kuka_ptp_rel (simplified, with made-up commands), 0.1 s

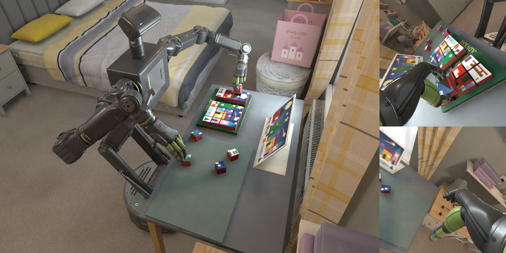R joints 99 94 -59 120 -87 91 -154, 351 -409 1177, 0 -1 -100, 100 0 0, 96, tips 15 -12 123, 21 106 124, 4 106 125, -13 107 122, -28 104 102. L joints 61 76 -79 64 134 -81 -116, 393 482 869, 9 -9 -99, 2 100 -9, 41, tips 15 -18 124, 24 -74 125, 6 -74 125, -10 -43 56, -22 -42 51. Torso joints 434. Base. Camera 692 -1000 1909, -29 67 -68, 93 36 -4

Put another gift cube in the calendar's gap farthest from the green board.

L: PTP_REL {A1 -0.87, A2 -0.52, A3 -0.07, A4 -0.54, A5 0.35, A6 0.91, A7 -0.36}
L: GRIP(26.1)
